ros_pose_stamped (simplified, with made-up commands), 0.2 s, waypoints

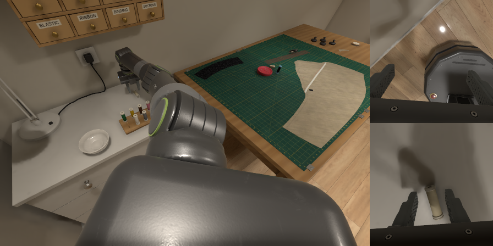R 478 -746 894, 9 -13 -99, -82 -57 0, 41. L 325 234 701, 0 0 -100, 0 -100 0, 110. Camera 68 -79 1464, 11 -63 -77, -98 -18 0
right_pose: {position: {x: 0.4779, y: -0.7457, z: 0.8935}, orientation: {x: 0.884, y: -0.461, z: 0.071, w: 0.037}}
right_gripper: {position: 0.0410}
left_pose: {position: {x: 0.3251, y: 0.2339, z: 0.7014}, orientation: {x: -1.000, y: 0.000, z: 0.001, w: 0.001}}
left_gripper: {position: 0.1100}

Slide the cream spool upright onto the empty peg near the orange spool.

right_pose: {position: {x: 0.4780, y: -0.7455, z: 0.8885}, orientation: {x: 0.884, y: -0.461, z: 0.071, w: 0.037}}
left_pose: {position: {x: 0.3251, y: 0.2338, z: 0.7014}, orientation: {x: -1.000, y: 0.000, z: 0.001, w: 0.001}}
